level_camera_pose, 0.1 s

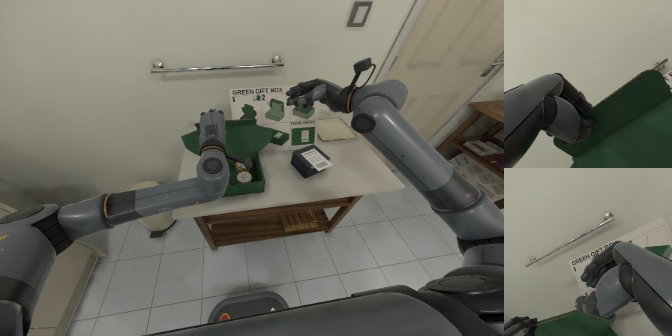R 118 230 486, -92 37 14, 15 -1 99, 24, tips 17 26 123, 25 67 125, 6 67 124, -13 40 67. L -107 308 475, -13 49 86, 7 87 -49, 0, tips 16 -40 122, 24 -54 125, 6 -54 125, -13 -42 57. Base. Head -8 48. Camera 580, 0 74 67, 100 0 0
R530557372408537514515499599024t500500500i500500500m500500500r500500500 L473577369487549586507587451000t500500500i500500500m500500500r500500500 B500500500 E500500

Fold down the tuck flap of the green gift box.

R529558372408537514515500599025t500499500 L473582369486536592505593464000t503487495i499512495m500511495r500499500
